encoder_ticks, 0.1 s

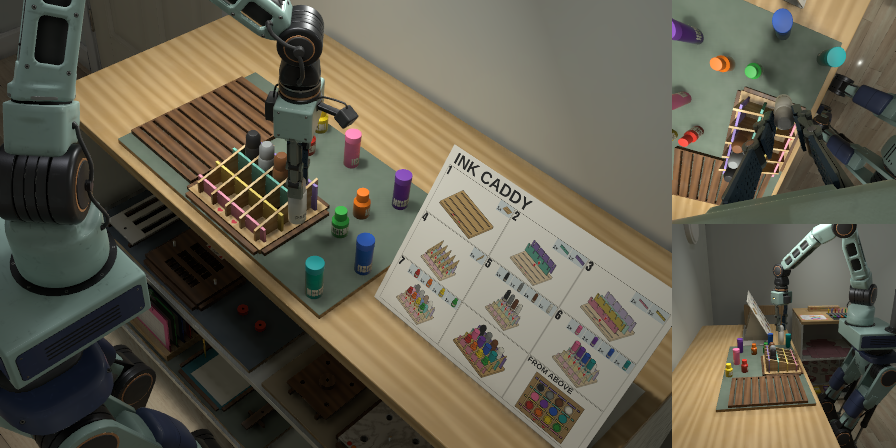R joints -44 32 -67 121 38 52 10, 418 -73 968, 1 0 -100, -82 -58 0, 27. Torso joints 370. Base. Camera -274 -828 1910, 51 48 -71, 72 -69 5
1544,2409,1287,3429,2484,2635,2159,27,370,0,0,2048

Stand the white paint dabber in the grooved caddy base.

1504,2421,1280,3369,2470,2687,2232,1,370,0,0,2048
